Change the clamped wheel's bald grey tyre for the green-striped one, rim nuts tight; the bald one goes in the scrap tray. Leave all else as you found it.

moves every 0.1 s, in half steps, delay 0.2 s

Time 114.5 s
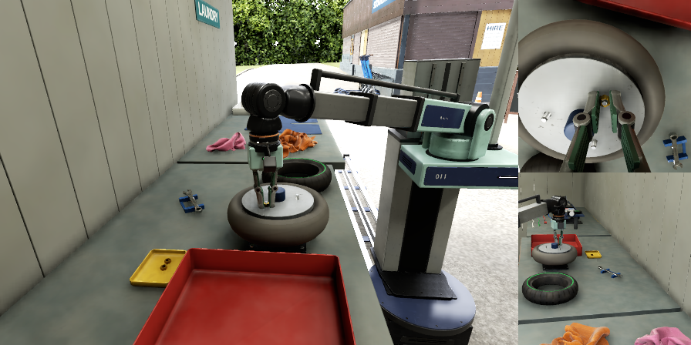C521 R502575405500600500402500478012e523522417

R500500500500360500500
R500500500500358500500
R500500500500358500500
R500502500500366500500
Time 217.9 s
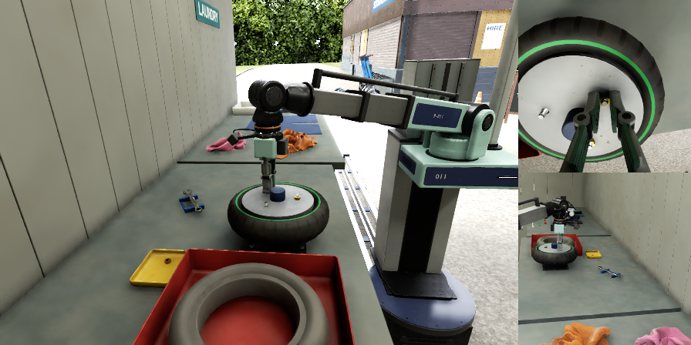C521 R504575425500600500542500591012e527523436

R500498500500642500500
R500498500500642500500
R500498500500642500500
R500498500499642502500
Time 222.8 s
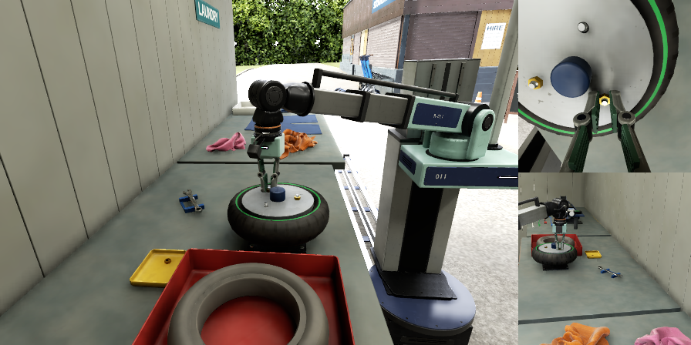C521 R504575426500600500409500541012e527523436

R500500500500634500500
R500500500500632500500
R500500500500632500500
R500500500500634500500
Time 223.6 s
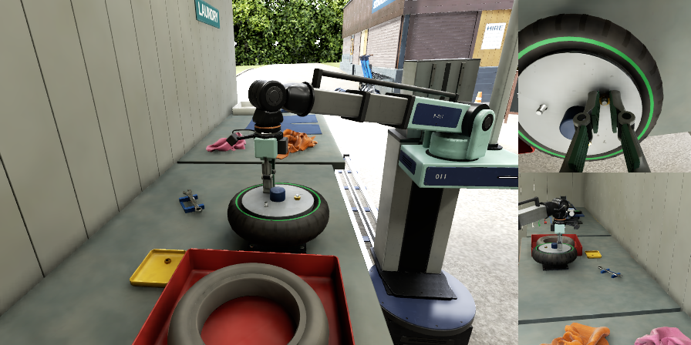C521 R504575425500600500535500594012e527523436

R500500500500634500500
R500498500500632500500
R500498500500632500500
R499498502500634500500
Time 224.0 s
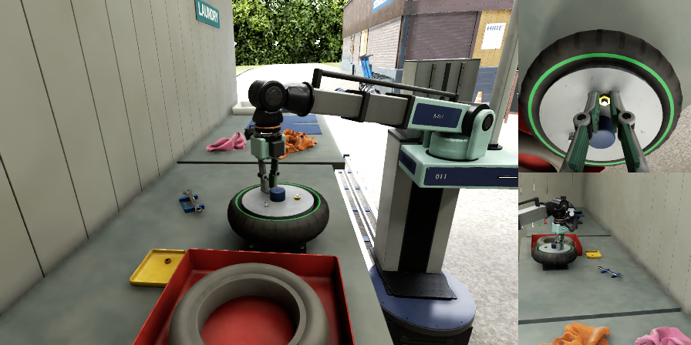C521 R504575425500600500590500544012e527523436

R499498502500628500500
R499498502500592500500
R500498500500552500510
R500498500502520501507
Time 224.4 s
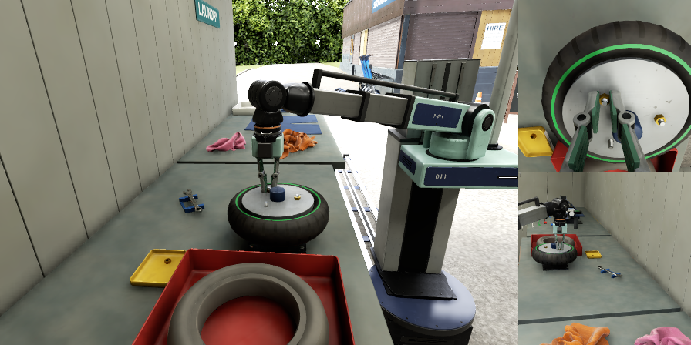C521 R504575425500600500598500480012e527523436

hold
R500500500500502500500
hold
hold
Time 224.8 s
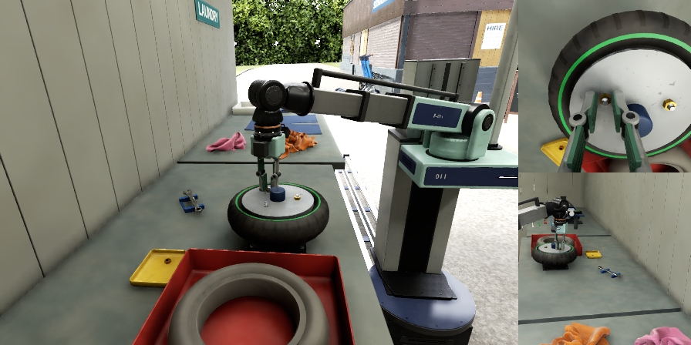C521 R504575426500600500587500451019e527522436

hold
R502482501500494500500
R502458501500484500500
R500428500500458500500
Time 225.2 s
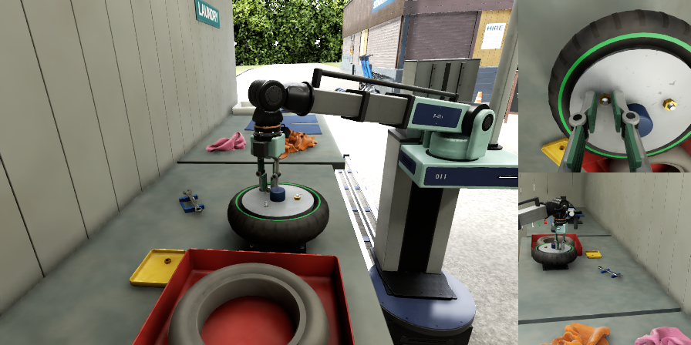C521 R504575426500600500587500451019e527522436

R497412498500432500500
R480418487500406500500
R461438475500388500500
R445470467500376500500
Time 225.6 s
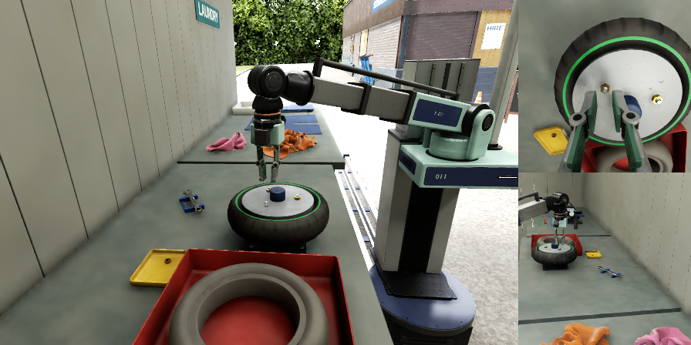C521 R504565426500600500595500468019e526514436

R440496463500370500500
R434518462500368500500
R429532459500368500500
R424540455500368500500
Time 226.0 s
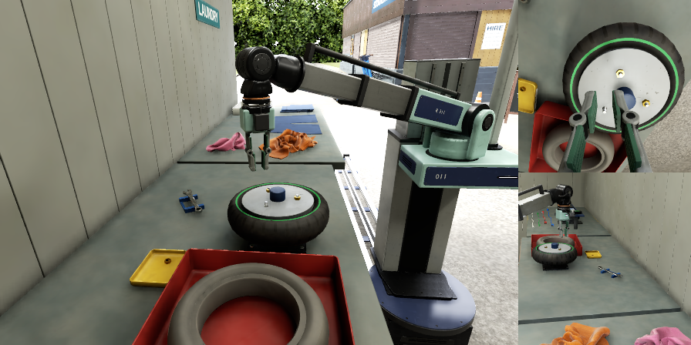C521 R497558421500600500594500533019e519508431

R421546453500368500500
R417548451500368500500
R416550450500368500500
R416550450499368502500
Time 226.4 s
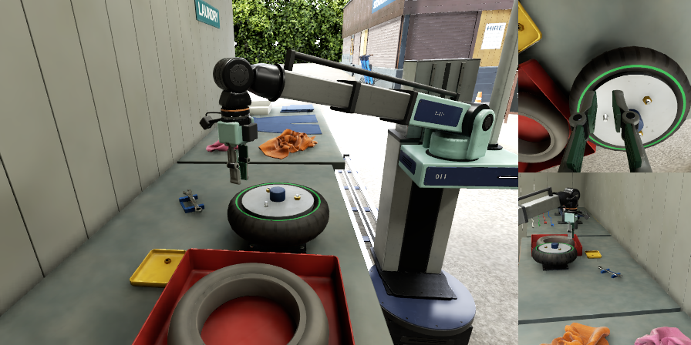C521 R485564414500600500546500589019e507512424

R414550449499368502500
R412552448499368502500
R409554446500368500500
R406558443500368500500
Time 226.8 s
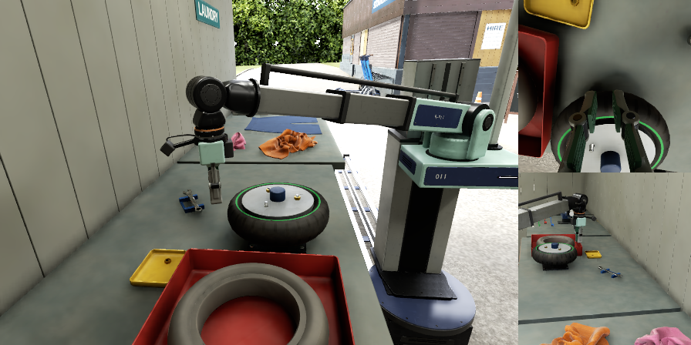C521 R471572406500600500474500597019e493519417

R402558441500370500500
R407556444499384502500
R419548452499406502500
R447532468499438502500
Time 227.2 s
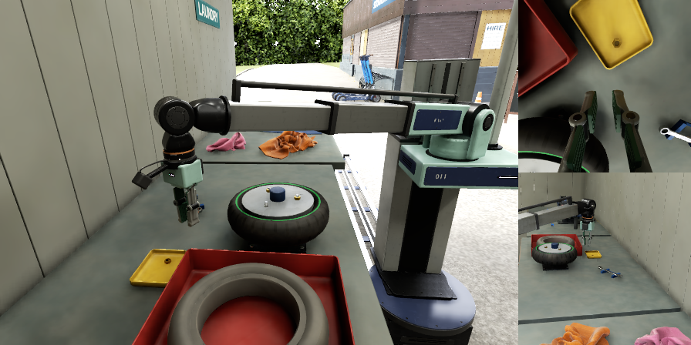C521 R456581397500600500415500553019e478527408

hold
R492506495
R498500499
hold
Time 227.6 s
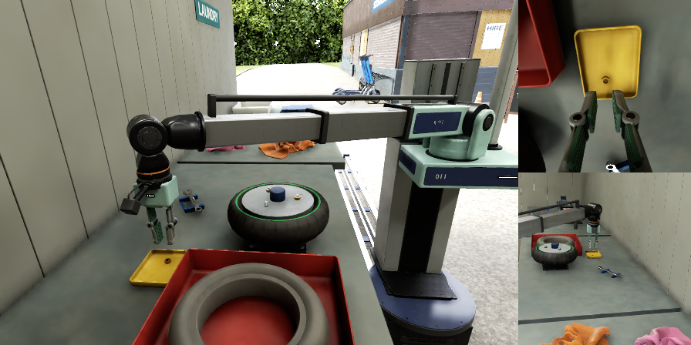C521 R445588391500600500401500514019e468533402

hold
R500520500
R500542500
R500558500
R500560500
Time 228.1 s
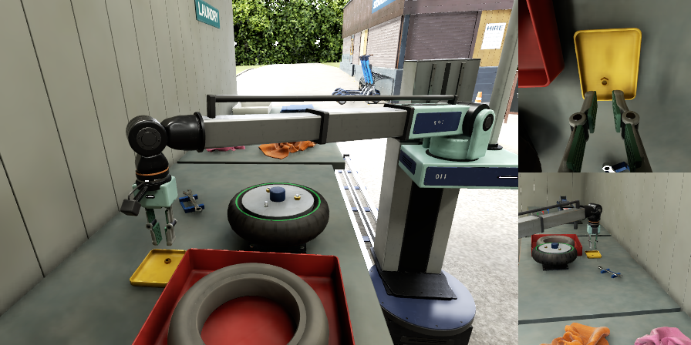C521 R445588390500600500401500512019e467533402

R500552500
R500540500
R500524500
hold
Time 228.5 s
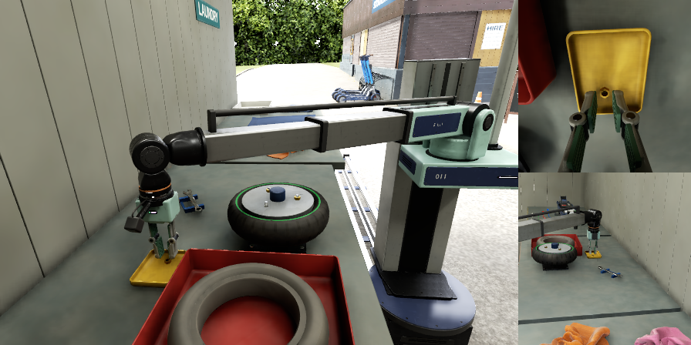C521 R445597391500600500401500512019e467542402

hold
R500502500
R500502500501500498481
hold
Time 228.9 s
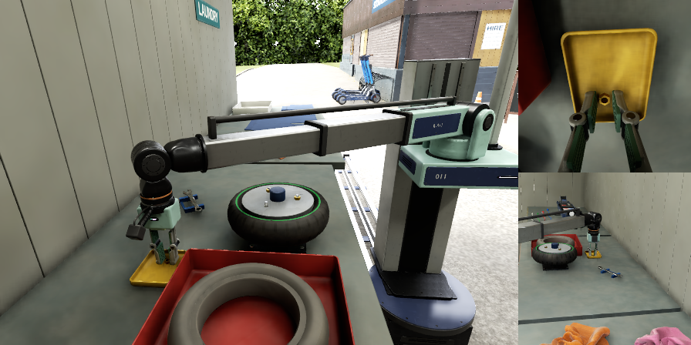C521 R445601390500600500401500512019e468545402

R500500500
hold
hold
hold
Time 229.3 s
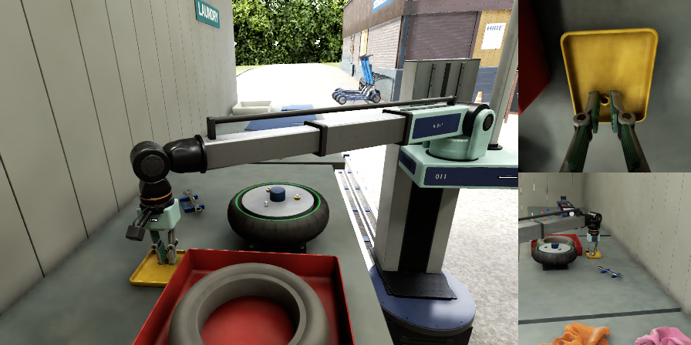C521 R445601391500600500401500512012e467545401

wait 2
R500480500500496500500
R500458500500488500500
R506428502500470500500
R515408503500448500500
R539404509500428500500
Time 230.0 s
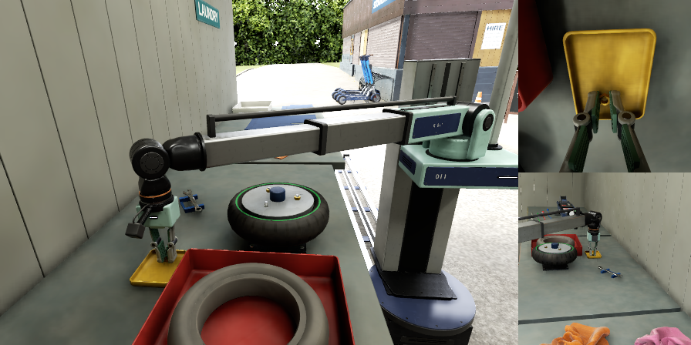C521 R445599390500600500401500511012e467542401

R566414516500412500500
R587428523500398500500
R602442526500386500500
R612448530500382500500
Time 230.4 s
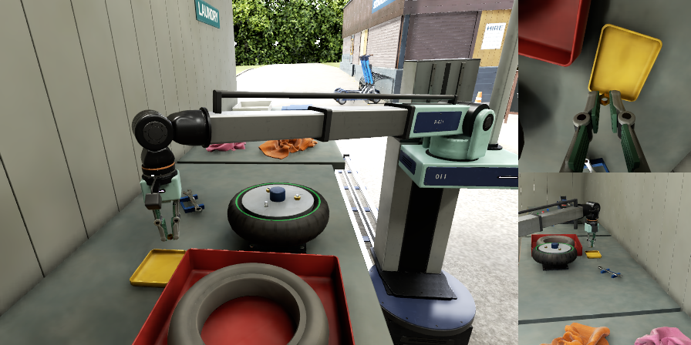C521 R448585391500600500402500482012e472529403

R621454531500382500500
R624456533500384500500
R626458534500388500500
R626458534501392498500
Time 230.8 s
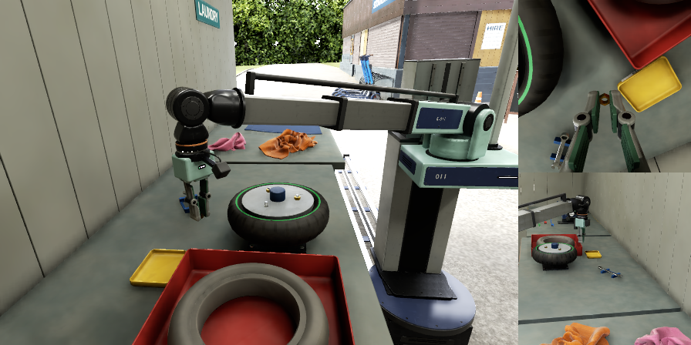C521 R468574396500600500438500422012e490521407

R622460532501400498500
R615466529501412498500
R598482526500428500500
R567508518500452500500
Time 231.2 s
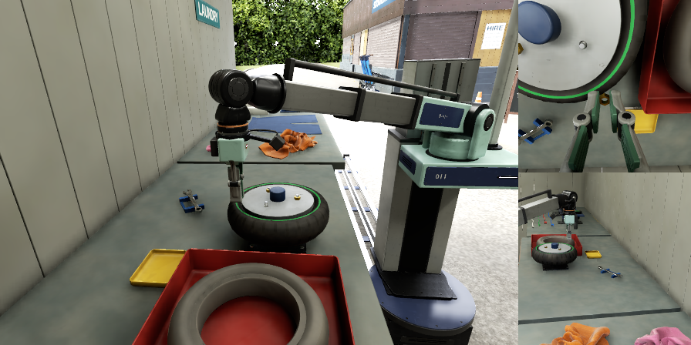C521 R488567402500600500495500400012e510515413

R537530510
R515534503
hold
hold
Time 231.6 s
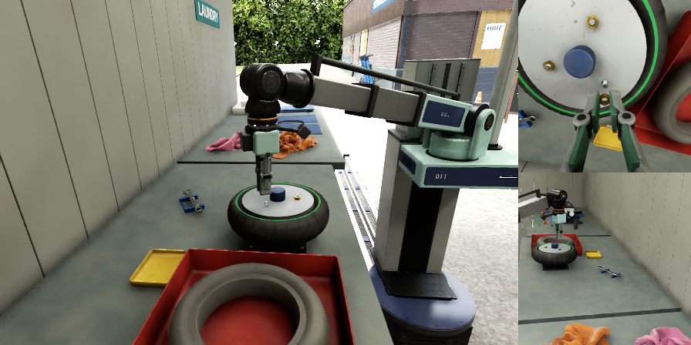C521 R501566405499600500526500403012e523515417

hold
hold
R498506499
R498512499500502500500
R498514499500508500500
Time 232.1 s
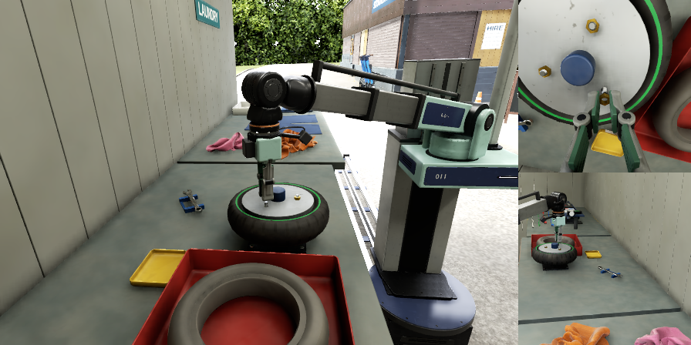C521 R502570405500600500528500404012e523518417

R500510500500516500500
R500508500500522500500
R499506502500526500500
R499506502500526500500
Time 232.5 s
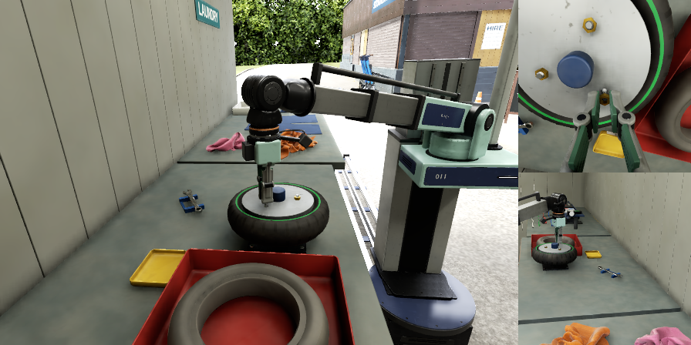C521 R502571405500600500524500403012e523519417

R500506500500526500500
R500506500500526500500
R500506500500526500500
R500506500
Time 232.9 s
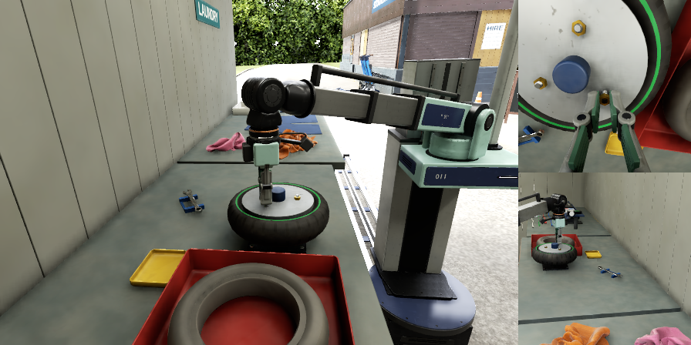C521 R502572405500600500510500400012e523520417

R500506500500510500500
R500506500
hold
R500502500
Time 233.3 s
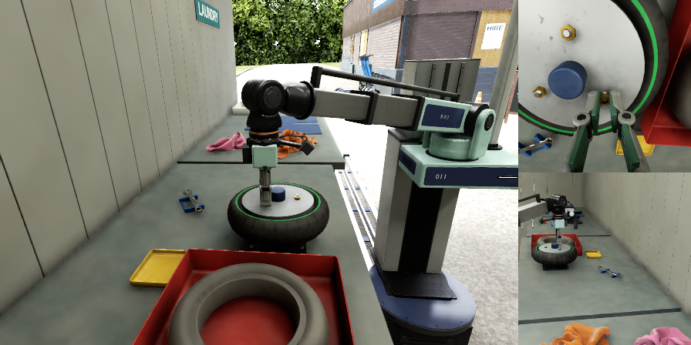C521 R502573405500600500498500400012e523521417

hold
hold
R500500500500544500500
R500500500500588500500
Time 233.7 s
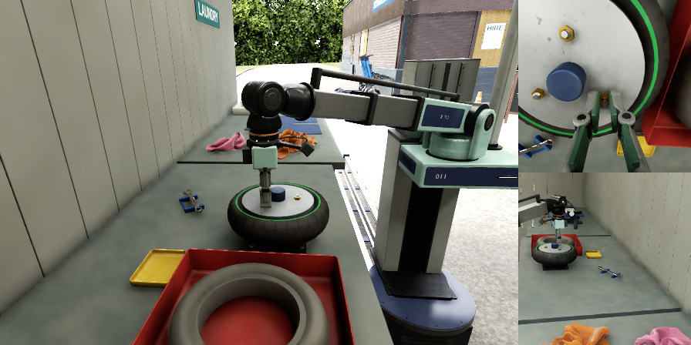C521 R502574405500600500498500400012e523522417

R500500500500622500500
R500500500500632500500
R500500500500636500500
R500500500500638500500
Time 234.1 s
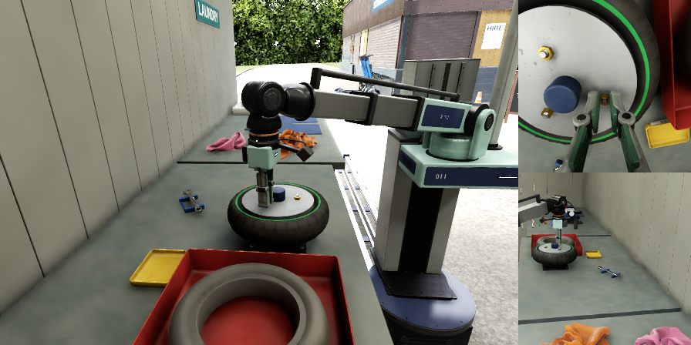C521 R502574405500600500462500408012e523522417

R500500500500640500500
R500500500500640500500
R498500499500638500500
R498500499500638500500
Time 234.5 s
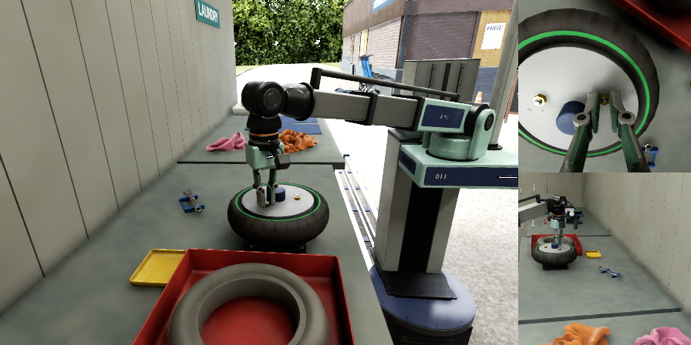C521 R502574405500600500408500461012e523522417

R498500499500638500500
R498500499500640500500
R498500499500640500500
R498500499500640500500
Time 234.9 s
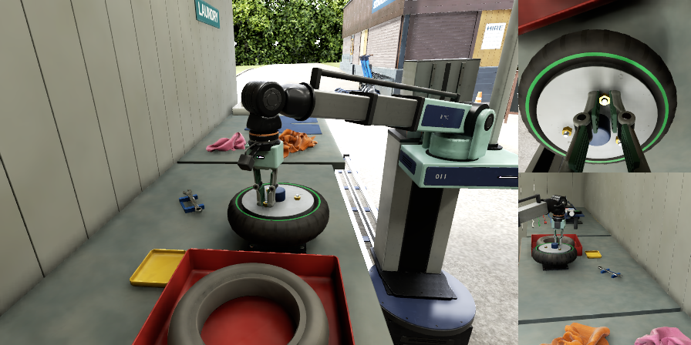C521 R502574405500600500411500546012e523522417

R498500499502638501500
R497500501502638501500
R497500501500638500500
R497500501500640500500
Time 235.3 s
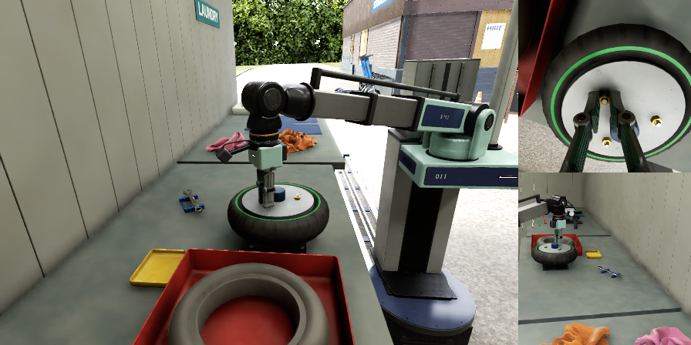C521 R502574405500600500470500595012e523522417

R497500501500640500500
R497500501502640501500
R497500501502638501500
R497500501502638501500
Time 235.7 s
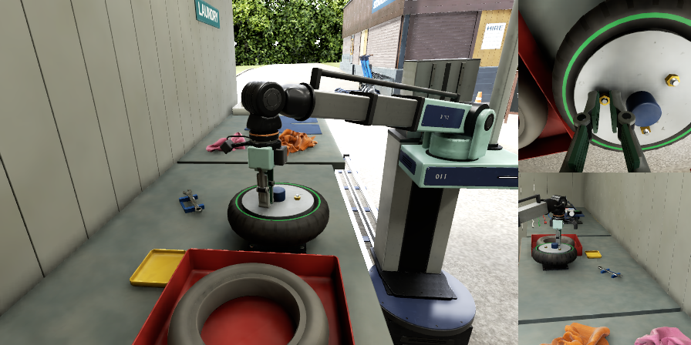C521 R502574405501600500537500593012e523522417

R497500501502638501500
R499498502502640501500
R499498502500640500500
R499498502500640500500
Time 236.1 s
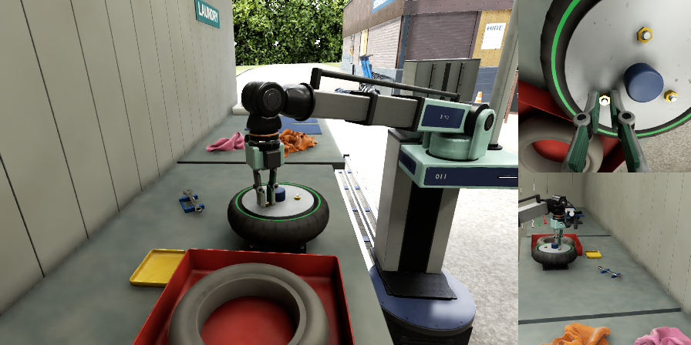C521 R502574405500600500595500530012e523522417

R499498502500638500500
R499498502502632501500
R499498502502596501500
hold
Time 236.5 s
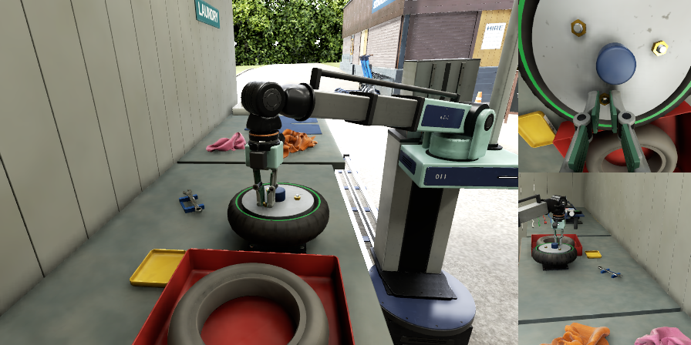C521 R502574405500600500589500454012e523522417

hold
R499498502500506500500
hold
hold
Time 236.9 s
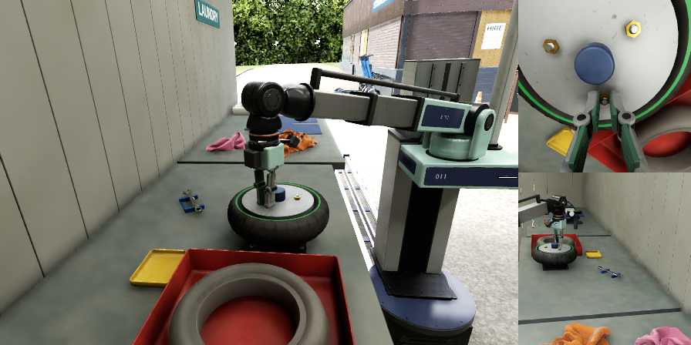C521 R502574405500600500569500428012e523522417

hold
R499498502500496500510
R499498502500484500507
R499498502500448500500
R500498500500410500500
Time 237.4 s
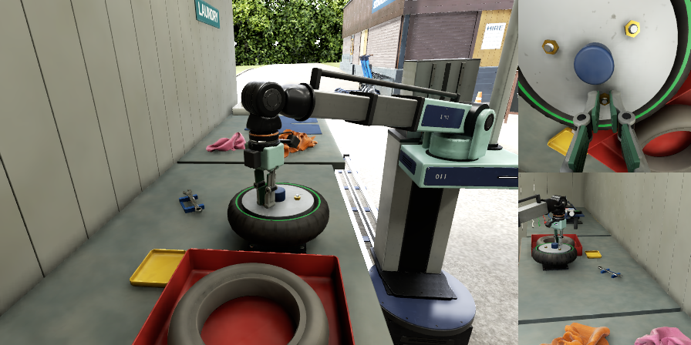C521 R502574405500600500570500428012e523522417

R501500498500380500500
R501500498500368500500
R500500500500364500500
R500500500500364500500
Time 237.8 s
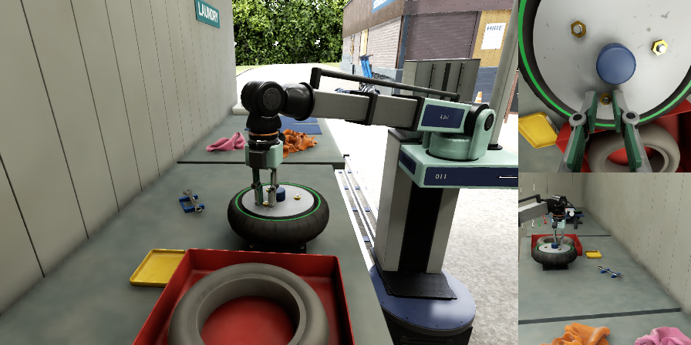C521 R502574405500600500595500470019e523521417

R500500500500362500500
R500500500500362500500
R500500500500362500500
R500500500500362500500
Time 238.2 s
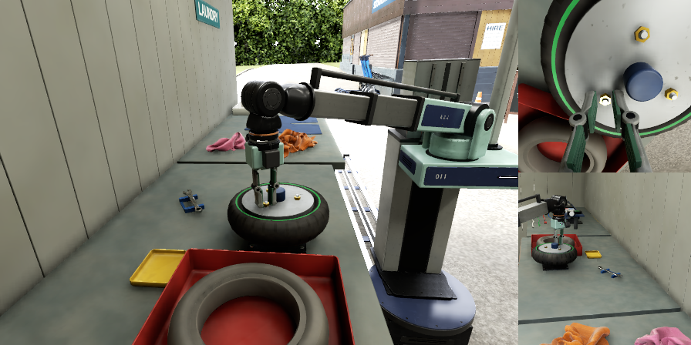C521 R502574405500600500593500536019e523521417

R500500500500362500500
R500500500500362500500
R500500500500362500500
R500500500500362500500
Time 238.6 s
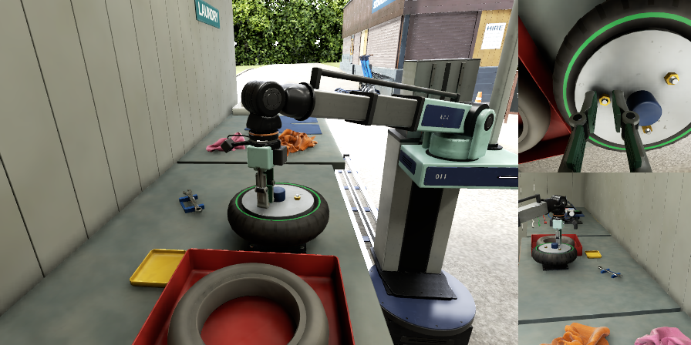C521 R502574405500600500532500595019e523521417

R500500500500362500500
R500500500500362500500
R500500500500362500500
R500500500500362500500
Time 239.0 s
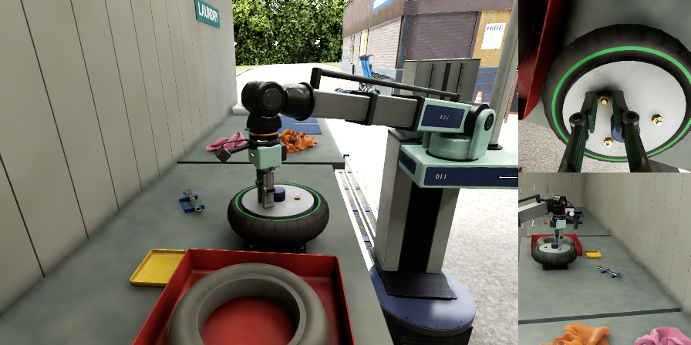C521 R502574405500600500456500590019e523521417

R500500500500362500500
R500500500500362500500
R500500500500364500500
R500500500500364500500
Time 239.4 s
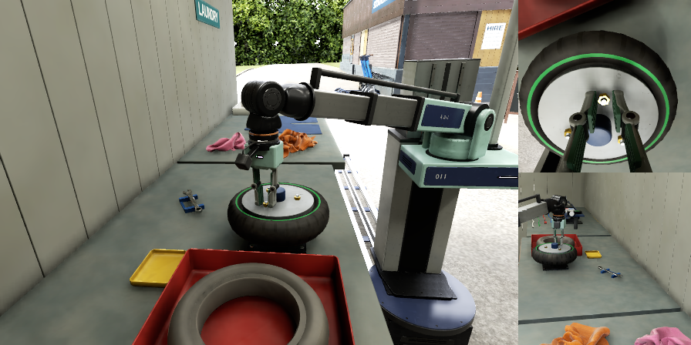C521 R502574405500600500406500533019e523521417

R500500500500362500500
R500500500500362500500
R500500500500362500500
R500502500500366500500
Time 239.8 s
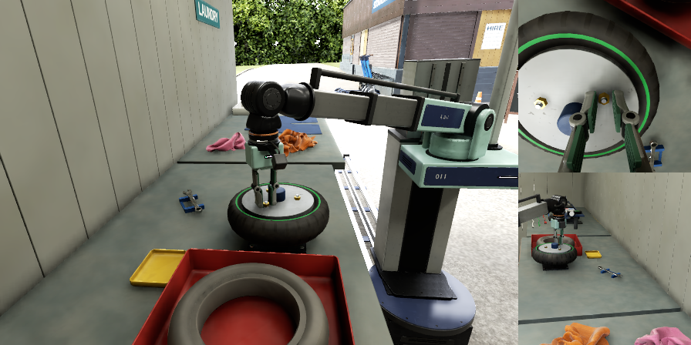C521 R502574405500600500409500458019e523521417

R500504500500390500500
R503506499500420500481
hold
R502504501500492500500
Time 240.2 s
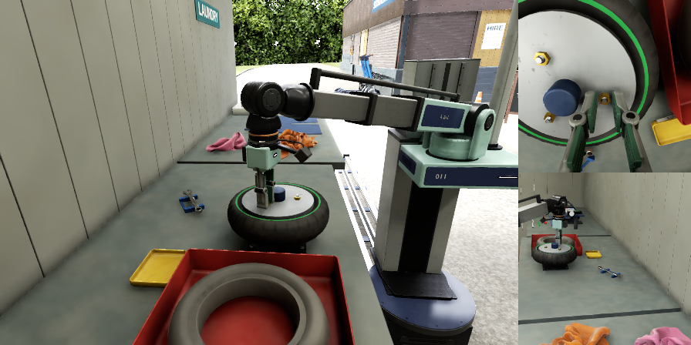C521 R502574405500600500458500409019e523522417

R500502500500542500500
R500502500500590500500
R500502500500622500500
R500502500500636500500
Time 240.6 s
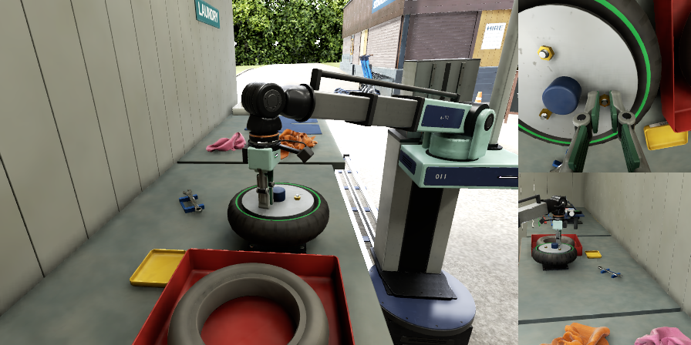C521 R502575405500600500458500409012e523522417

R500500500500640500500
R500500500500640500500
R500500500500640500500
R500500500500642500500
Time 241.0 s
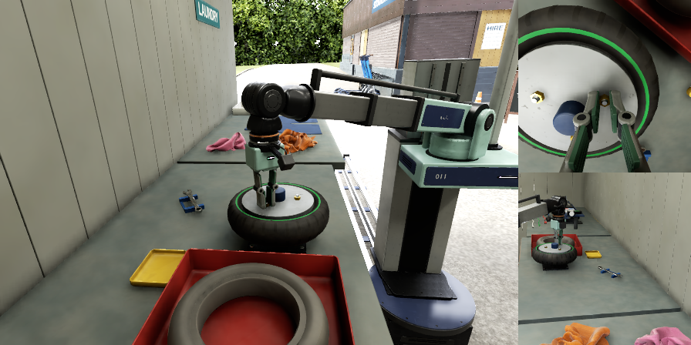C521 R502575405500600500407500463012e523522417

R500500500500642500500
R500500500500642500500
R500500500500642500500
R500500500500642500500
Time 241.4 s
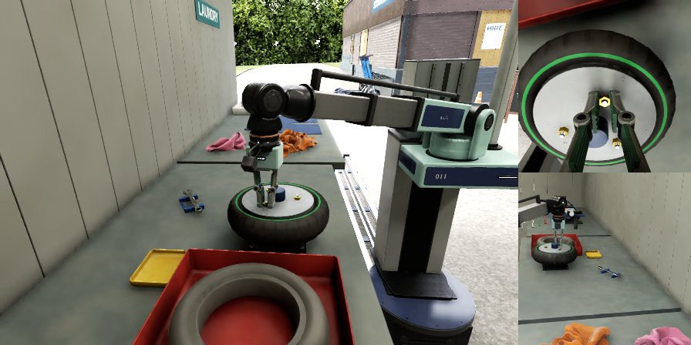C521 R502575405500600500409500540012e523522417

R500500500500642500500
R500500500500640500500
R500500500500640500500
R500500500500640500500
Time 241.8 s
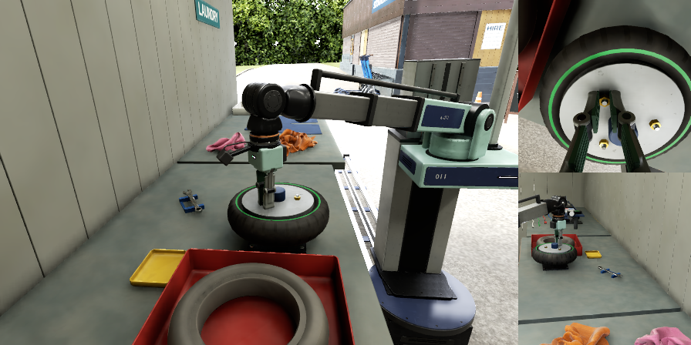C521 R502575405500600500465500594012e523522417

R500500500500642500500
R500500500500642500500
R500500500500642500500
R500500500500642500500
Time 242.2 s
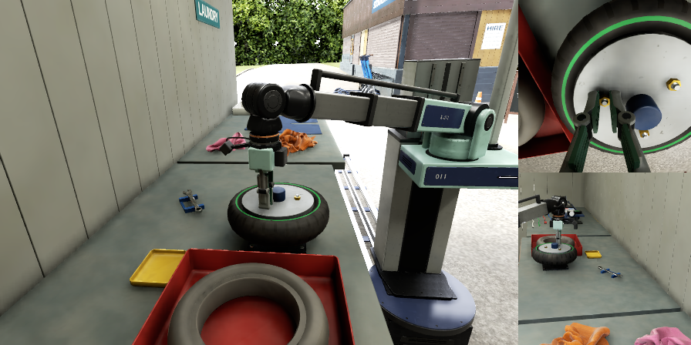C521 R502575405500600500543500590012e523522417

R500500500500642500500
R500500500500642500500
R500500500500642500500
R500500500500642500500
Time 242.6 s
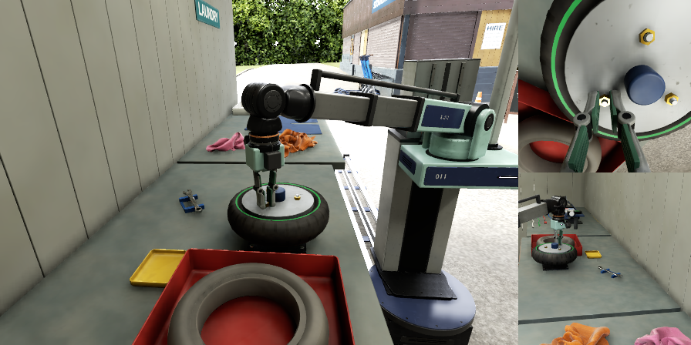C521 R502575405500600500595500532012e523522417

R500500500500640500500
R500500500500634500500
R500500500500596500500
R500500500500554500500
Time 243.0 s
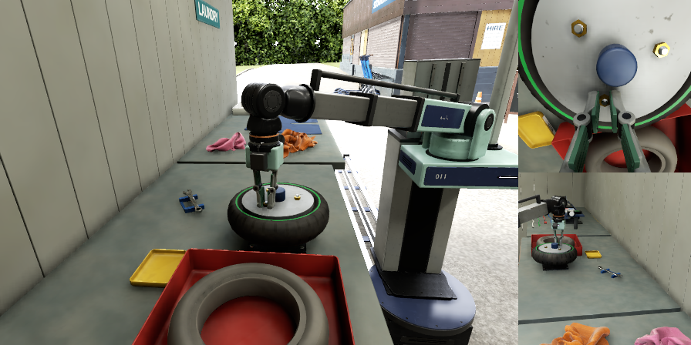C521 R502575405500600500589500455012e523522417

hold
hold
hold
hold
